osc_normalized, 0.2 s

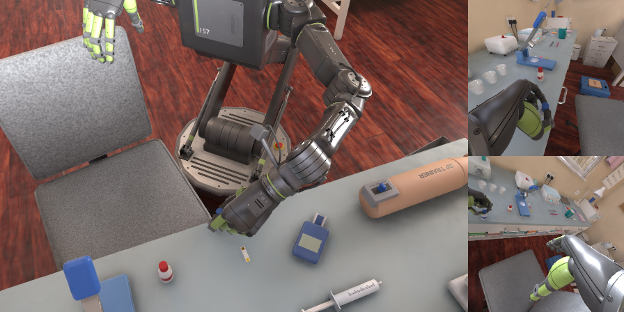R 492 -19 273, 0 0 -100, 100 0 0, 96, tips 15 -12 123, 21 106 124, 4 106 125, -13 107 122, -28 104 102. L 662 267 41, -4 -61 -79, -99 14 -5, 4, tips 19 -33 106, 19 -59 108, 7 -45 64, -10 -42 57, -21 -41 52. Camera 1031 474 720, -59 -27 -76, -41 91 -1

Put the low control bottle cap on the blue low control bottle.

[0.002, -0.001, -0.001, 0.000, 0.000, 0.000, -1.00, 0.000, 0.000, 0.000, 0.000, 0.000, 0.000, 0.000, 0.000, 0.000, 0.000, 0.000, 0.000, 0.000, 0.000, 0.000, -0.006, -0.004, -0.004, -0.002, -0.006, -0.206, 1.00, 0.001, -0.006, -0.006, 0.001, 0.006, -0.001, 0.000, 0.000, 0.000, 0.001, -0.008, -0.008, 0.000, 0.000, 0.000]
